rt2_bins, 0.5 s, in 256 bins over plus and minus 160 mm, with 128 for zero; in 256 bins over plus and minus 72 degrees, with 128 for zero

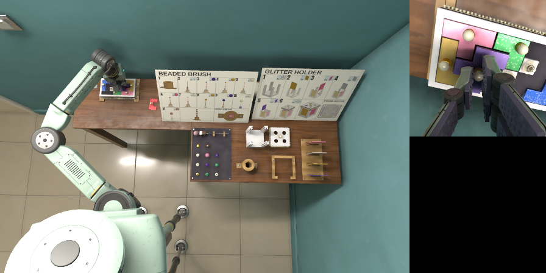R 789 34 73, 0 0 -100, -16 99 0, 9. Base. Camera 291 -311 1296, 18 -2 -98, -7 -100 1

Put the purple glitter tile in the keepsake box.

0 128 128 124 128 128 128 255 128 128 128
